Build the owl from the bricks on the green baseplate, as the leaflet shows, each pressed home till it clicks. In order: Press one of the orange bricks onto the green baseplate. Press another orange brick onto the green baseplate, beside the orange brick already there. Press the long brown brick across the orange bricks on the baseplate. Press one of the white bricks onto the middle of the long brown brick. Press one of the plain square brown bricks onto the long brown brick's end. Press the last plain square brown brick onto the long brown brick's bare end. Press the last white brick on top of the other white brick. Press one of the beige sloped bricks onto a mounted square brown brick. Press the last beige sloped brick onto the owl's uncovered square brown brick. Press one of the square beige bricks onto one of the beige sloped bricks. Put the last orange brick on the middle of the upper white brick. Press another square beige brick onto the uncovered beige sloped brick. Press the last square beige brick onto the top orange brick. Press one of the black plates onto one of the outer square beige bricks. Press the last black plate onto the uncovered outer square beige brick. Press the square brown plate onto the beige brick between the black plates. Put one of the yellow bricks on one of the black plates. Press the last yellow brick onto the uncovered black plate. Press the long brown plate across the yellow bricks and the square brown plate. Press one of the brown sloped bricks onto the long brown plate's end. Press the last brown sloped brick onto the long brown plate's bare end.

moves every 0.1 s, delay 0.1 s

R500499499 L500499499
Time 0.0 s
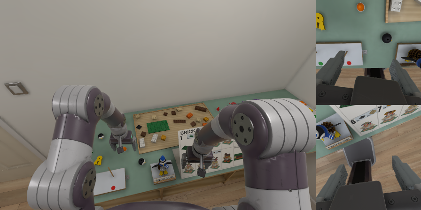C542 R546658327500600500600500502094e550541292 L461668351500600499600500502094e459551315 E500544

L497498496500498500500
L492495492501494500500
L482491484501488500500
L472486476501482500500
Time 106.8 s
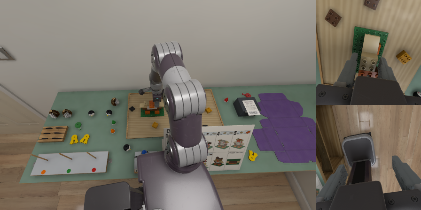C555 R603655214500600500518500402094e569538204 L503688384500600500506500400044e511570350 E581557

L501497498
L501491498
L502485499500499500500
L510480499500496500500
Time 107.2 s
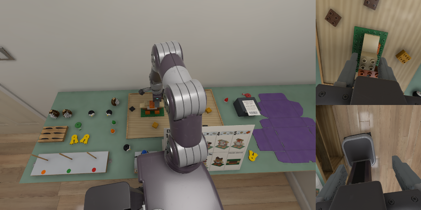C555 R603655213500600500518500402094e569538204 L503686384500600500506500400044e512568348 E581557

L522478499500492500504
L538484498500488500500
L550494498500484500500
L556503498500481499500
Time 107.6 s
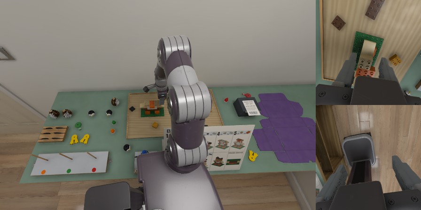C555 R603655214500600500518500402094e569538204 L512679384500600501517501401048e518563346 E581557

L557508498500479499500
L555512498499479499500
L555514498500478498500
L554516498500477498500
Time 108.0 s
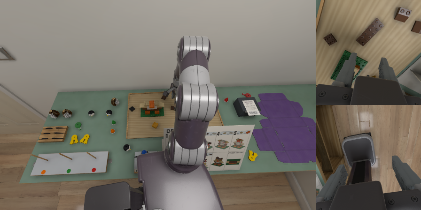C555 R603655214500600500518500402094e569538204 L538682384499600500549500413048e535566349 E581557

L554518497500478499500
L554521497500479499500
L552523498500480499500
L548525498500482499500
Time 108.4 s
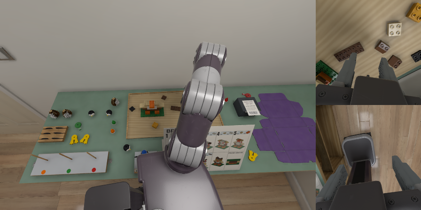C555 R603655214500600500518500402094e569538204 L560691383499600500574501433048e550575351 E581557

L541525498501486498500
L527521498501491498500
L514516498500495499500
L505508499500497499500
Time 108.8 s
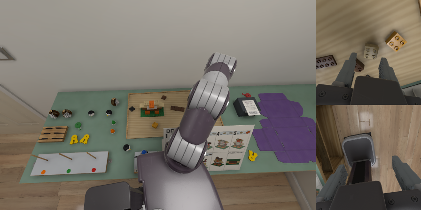C555 R603655213500600500518500402094e568538204 L574701383499600500585501447048e558584351 E581557

hold
hold
L499499499
L499501499
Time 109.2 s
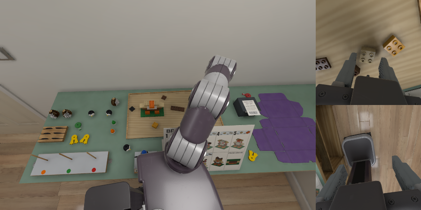C555 R603655213500600500518500402094e569538204 L576702383500600500586500448048e559585352 E581557

L498507499
L498512500
L498514500
L499511500501500500496
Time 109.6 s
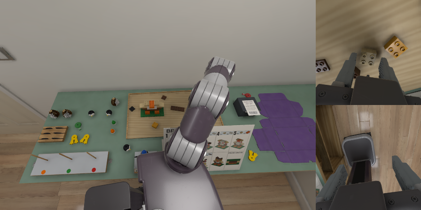C555 R603655214500600500518500402094e569538204 L575705383500600500586500448048e559587352 E581557

L499506499
hold
L500500499
L499499499500500500477
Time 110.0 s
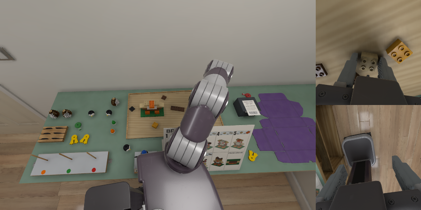C555 R603655213500600500518500402094e569538204 L575709383500600500586500448044e559590353 E581557

L499499499
hold
hold
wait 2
L499492499500499500500
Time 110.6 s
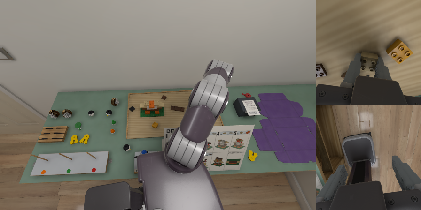C555 R603655213500600500518500402094e569538204 L575709383500600500586500448031e559590353 E581557

L499484499500496500500
L495473499500490500500
L487465498500483500500
L473464499499475499500
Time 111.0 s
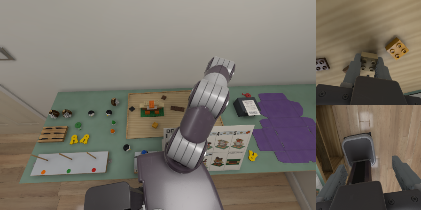C555 R603655213500600500518500402094e568538204 L574703383500600501589500455031e558585352 E581557

L461467499499468500500
L452471500499463500500
L449476500499461500500
L447480499499458500500
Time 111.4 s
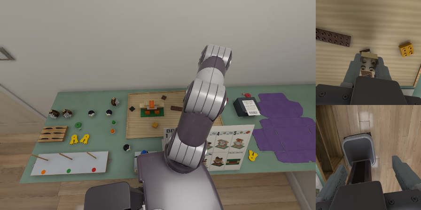C555 R603655214500600500518500402094e569538204 L557688383501600500600499504031e544569349 E581557

L446483499500457501500
L446485499500457501500
L446487499499457501500
L444489500499457500500
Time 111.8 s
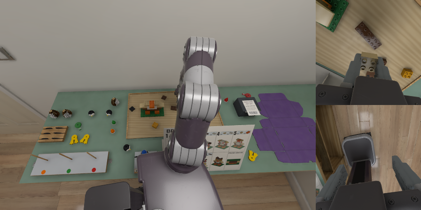C555 R603655214500600500518500402094e569538204 L538681383501600501583499556031e533564348 E581557

L444490500500458500500
L443492500500460501500
L444495499500463501500
L447500499500468501500
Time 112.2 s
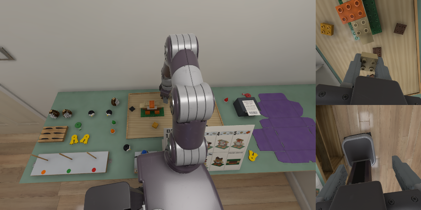C555 R603655214500600500518500402094e569538204 L512677383501600500530499596031e516561346 E581557

L453503499500474501500
L467507499500482501500
L482509499500490501500
L492506499500495501500
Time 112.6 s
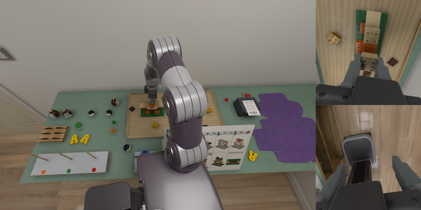C555 R603655214500600500518500402094e569538204 L497679383501600500498500600031e508564346 E581557

hold
hold
hold
L502503500
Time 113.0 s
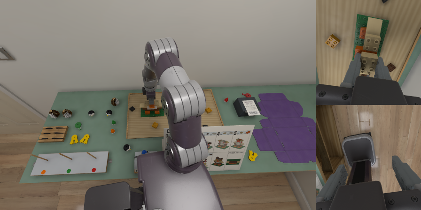C555 R603655213500600500518500402094e569538204 L494681383500600500494500600031e507565346 E581557

L503507501
L500506501
L497502501
L499501498
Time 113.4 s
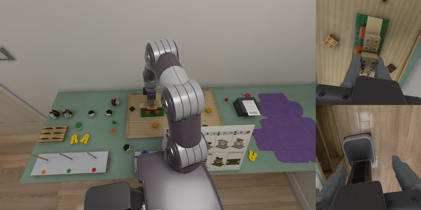C555 R603655214500600500518500402094e569538204 L495683384500600500494500600031e507567348 E581557

L501500497
L501500499
L500500501
L500502500
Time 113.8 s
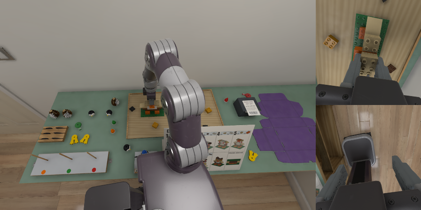C555 R603655214500600500518500402094e569538204 L495683384500600500494500600031e507567348 E581557

L500505499
L500508499
L500509499
L500508499
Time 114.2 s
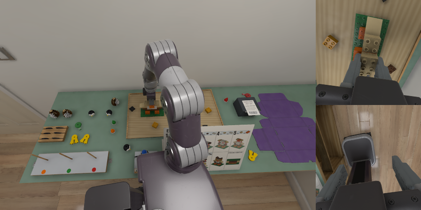C555 R603655214500600500518500402094e569539205 L494683384500600500494500600031e506568349 E581557

hold
hold
L500504499
L500501499
L500500499
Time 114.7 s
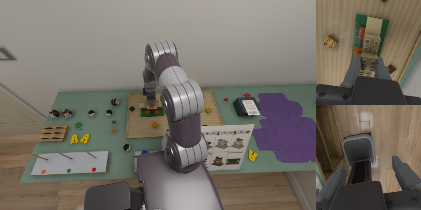C555 R603655214500600500518500402094e569538205 L494683384500600500494500600031e507567348 E581557

L500500499500500500513
hold
hold
hold
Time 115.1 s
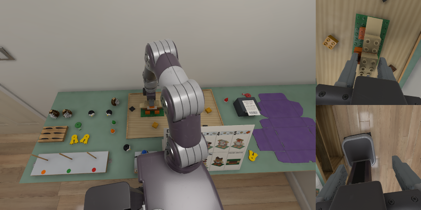C555 R603655214500600500518500402094e569538204 L495684384500600500494500600044e507567348 E581557

L500498499
L500492498
L500485499500499500500
L497473500500495499500
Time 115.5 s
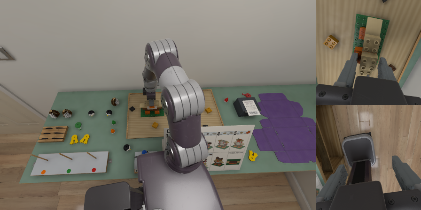C555 R603655213500600500518500402094e569538204 L494682383500600500494500600044e507567347 E581557

L492464500500491499495
L482465502500488500500
L472475504500486500500
L462492507500484500500
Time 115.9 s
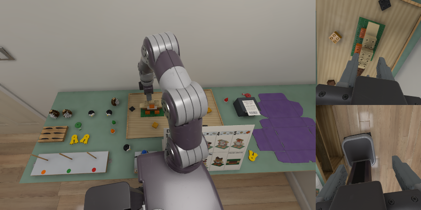C555 R603655214500600500518500402094e569538204 L489669385500600500480500598039e506559343 E581557

L457509507499482500500
L458525506499480500500
L463535506500479501500
L470542504501479501500
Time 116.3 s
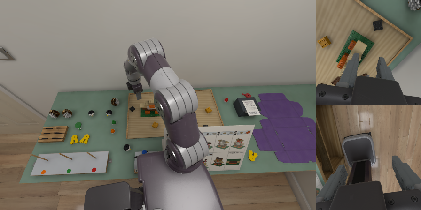C555 R604655214500600500518500402094e569538204 L470677388501600499450501587039e494569346 E581557

L477546503501480501500
L484546502501483501500
L490543501501487501500
L496533500501491501500
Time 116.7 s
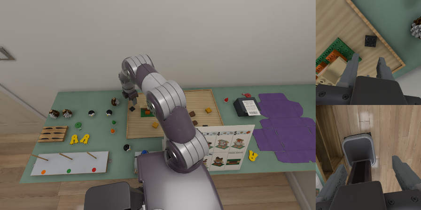C555 R604655213500600500518500402094e569538204 L463693389501600500432501573039e488582350 E581557

L499521499501495501500
L501509499
hold
L501499499500500500500
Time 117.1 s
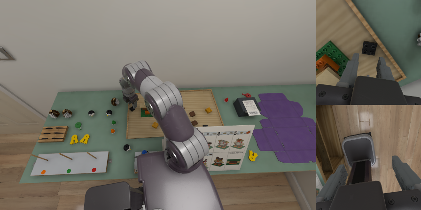C555 R604655213500600500518500402094e569538204 L462701389500600500427500569039e487590351 E581557

hold
hold
L501500500
hold
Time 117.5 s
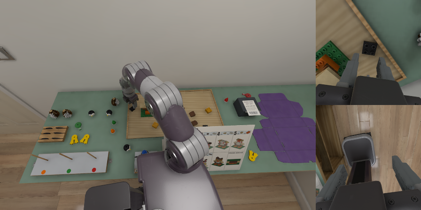C555 R604655213500600500518500402094e569538204 L462701389500600500427500568039e487591351 E581557

L501504499
L501514500
L501519500
L500518500
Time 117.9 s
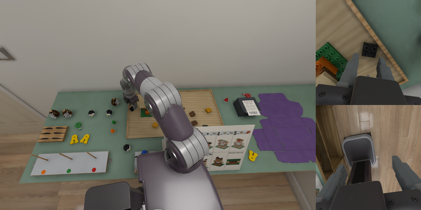C555 R603655213500600500518500402094e569538204 L462706389500600500427500568039e486593352 E581557

L500512499500500500496
L501506499
L501502499
hold
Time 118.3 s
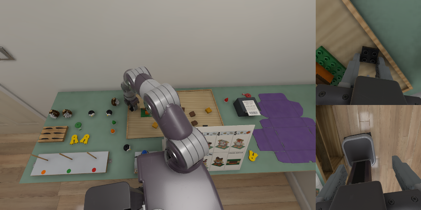C555 R604655213500600500518500402094e569538204 L462710389500600500427501568035e486599352 E581557

hold
L501499499501500500486
hold
hold
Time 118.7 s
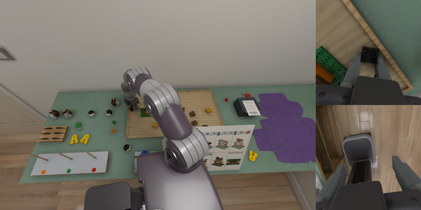C555 R603655213500600500518500402094e569538204 L462710389500600500427500568031e486599352 E581557

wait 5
L501500500
hold
hold
L501493500
L502485501
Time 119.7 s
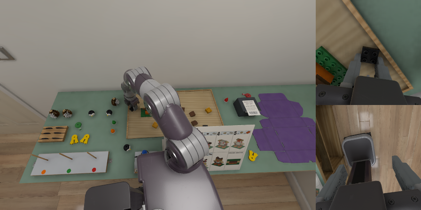C555 R604655213500600500518500402094e569538204 L462710389500600500427500568031e486598352 E581557

L503477503
L505475508
L510484519
L515498529
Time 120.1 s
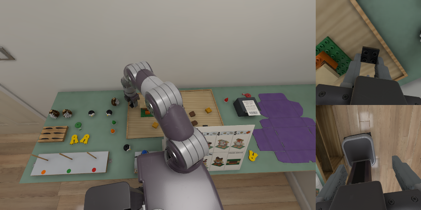C555 R603655214500600500518500402094e569538204 L465701394500600500427500568031e488592354 E581557

L515511527
L510517520
L505517510
L502515502
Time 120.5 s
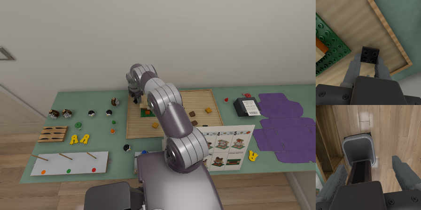C555 R603655213500600500518500402094e569538203 L469708403500600500427501568031e492602357 E581557

L500509499
L500504499
hold
L501500499500500500513
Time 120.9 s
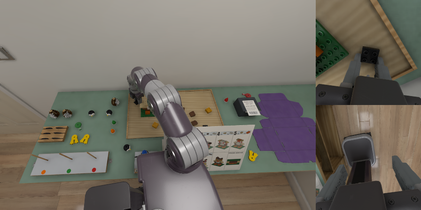C555 R604655213500600500518500402094e569538204 L469710403500600500427500568031e491605358 E581557

hold
hold
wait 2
L500494499
L500489498
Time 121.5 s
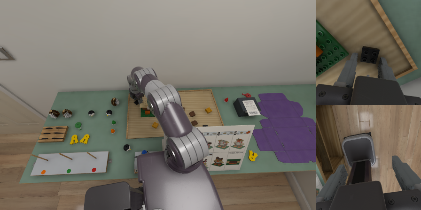C555 R603655213500600500518500402094e569538204 L469710403500600500427500568044e492605358 E581557

L497483496
L495481494500500500504
L494485492
L495491493
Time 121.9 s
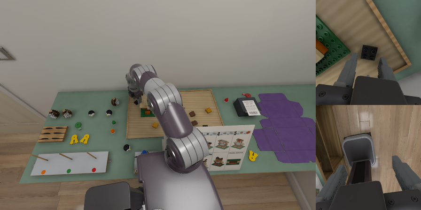C555 R603655213500600500518500402094e569538204 L468705402500600501427500568044e491599357 E581557

L497496496
hold
hold
hold
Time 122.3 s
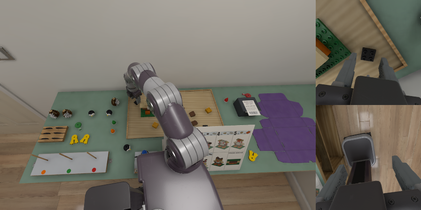C555 R603655213500600500518500402094e569538204 L466703400501600500427500568048e490597356 E581557

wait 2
L501508499
L501516499
L501517499
L501513500500501501496
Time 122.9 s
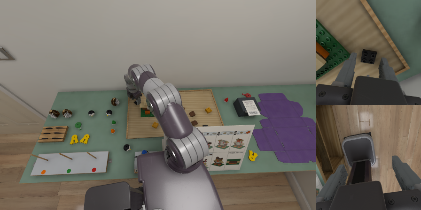C555 R603655213500600500518500402094e569538204 L466706400501600500427500568048e490600356 E581557

L500508500
L500503499
L500500499
hold
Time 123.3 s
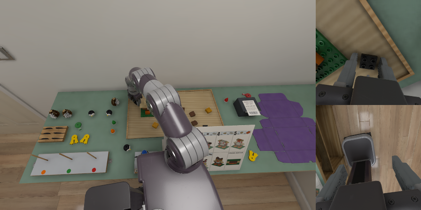C555 R603655213500600500518500402094e569538204 L466710400500600500428500569044e490604357 E581557

L501499499500500500477
hold
hold
hold
hold
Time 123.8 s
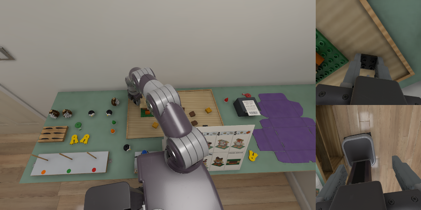C555 R603655213500600500518500402094e569538204 L466711400500600500428500569031e490604357 E581557

hold
L500492499
L501483499500502500500
L502469498500509500500
L504457496500516500500
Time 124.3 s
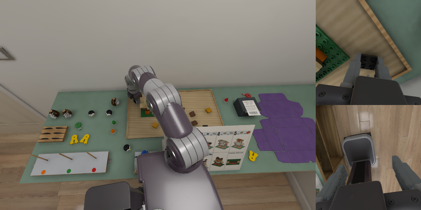C555 R604655213500600500518500402094e569538204 L467704400500600500432500573031e490597356 E581557

L508449492500522500500
L514448487499526500500
L522454480499528500500e516454484
L529465474499527500500e519459481
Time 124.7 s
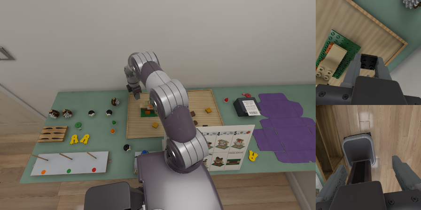C555 R604655213500600500518500402094e569538204 L472683395499600501462499592031e495576351 E581557

L534482470499525499500e519470483
L533497470498521499500
L524507478499514500500
L513510488499508500500
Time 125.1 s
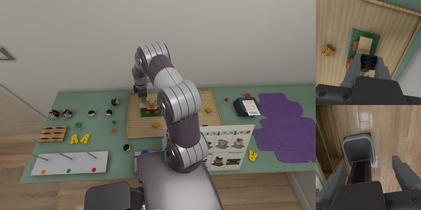C555 R603655214500600500518500402094e569538204 L483679385500600500489499599031e500568346 E581557

L506507495
hold
hold
L500499498
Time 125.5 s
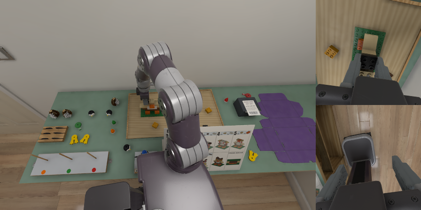C555 R603655213500600500518500402094e569538204 L486682383500600500494500600031e502568346 E581557

hold
hold
L502502501
L504505502
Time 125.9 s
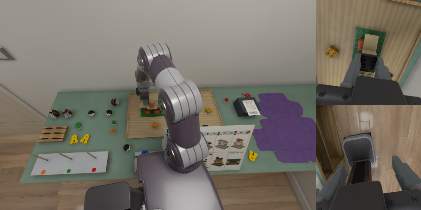C555 R603655214500600500518500402094e569538204 L486683383500600500494500600031e502569346 E581557

L504505501
L503502499
L502501496
L502501494
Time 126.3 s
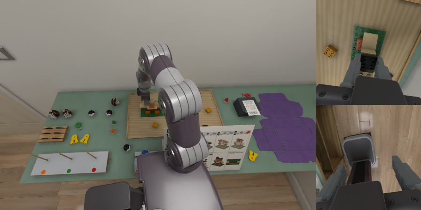C555 R603655214500600500518500402094e569538204 L487684384500600500494500600031e503569347 E581557

L502503496
L501505499
L500507500
L500509500
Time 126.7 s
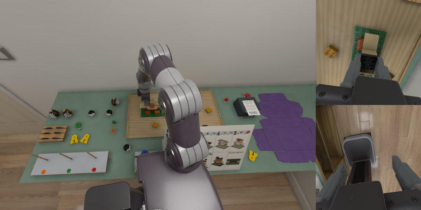C555 R603655214500600500518500402094e569538205 L487685383500600500494500600031e502570347 E581557

hold
hold
hold
L501504500
L501501499500500500500
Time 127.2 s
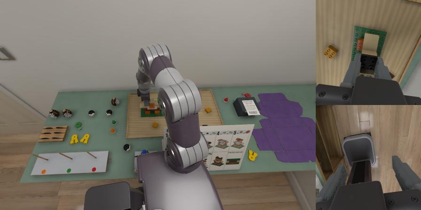C555 R603655214500600500518500402094e569539205 L487685384500600500494500600031e502570348 E581557

L501500499
L501500499500500500513
hold
hold
